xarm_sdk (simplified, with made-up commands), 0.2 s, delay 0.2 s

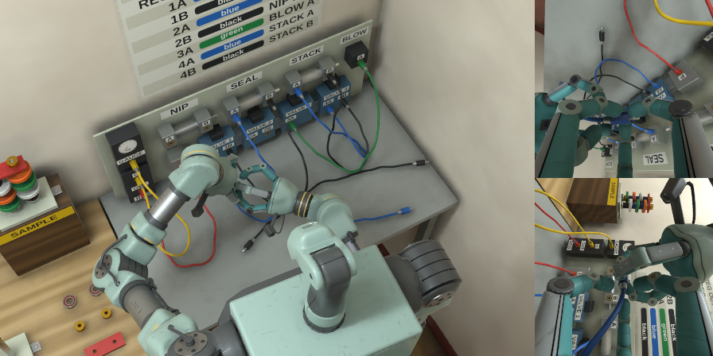R 507 -22 258, 68 74 1, 33 -31 89, 29, tips 0 -23 133, 20 11 132, -19 11 133. L 523 -4 245, 26 -31 -91, 39 90 -19, 14, tips 0 15 130, 12 -5 130, -15 -6 130. Base. Camera -330 243 1761, 47 -19 -86, -39 -92 -1
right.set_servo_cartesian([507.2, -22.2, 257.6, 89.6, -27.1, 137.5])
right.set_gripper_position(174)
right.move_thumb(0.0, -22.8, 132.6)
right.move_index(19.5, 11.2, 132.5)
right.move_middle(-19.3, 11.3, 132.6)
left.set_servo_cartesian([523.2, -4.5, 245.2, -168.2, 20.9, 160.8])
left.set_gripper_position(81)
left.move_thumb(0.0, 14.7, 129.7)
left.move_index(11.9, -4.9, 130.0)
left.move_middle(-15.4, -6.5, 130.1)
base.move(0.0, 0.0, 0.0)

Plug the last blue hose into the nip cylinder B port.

right.set_servo_cartesian([511.7, -17.5, 258.0, 89.8, -27.1, 137.4])
right.set_gripper_position(175)
right.move_thumb(0.0, -22.6, 132.2)
right.move_index(19.8, 11.3, 132.6)
right.move_middle(-19.6, 11.4, 132.8)
left.set_servo_cartesian([523.0, -4.5, 245.5, -168.2, 20.9, 160.8])
left.set_gripper_position(0)
left.move_thumb(0.0, 11.7, 127.7)
left.move_index(4.0, -1.9, 124.0)
left.move_middle(-4.4, -2.5, 124.1)
base.move(0.0, 0.3, 0.0)
